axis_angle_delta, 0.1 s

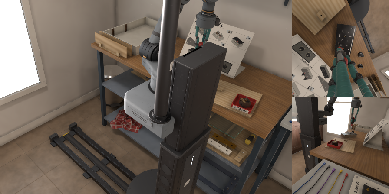R 168 -439 1076, 0 0 -100, -23 97 0, 31. Base. Camera -543 791 1745, 54 -59 -60, -72 -70 5

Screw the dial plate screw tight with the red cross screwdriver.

position: 0.0 0.0 -0.3; rotation: 0.00 0.00 -1.00 26.5; gripper: 0.0
base: 0.0 0.0 0.0
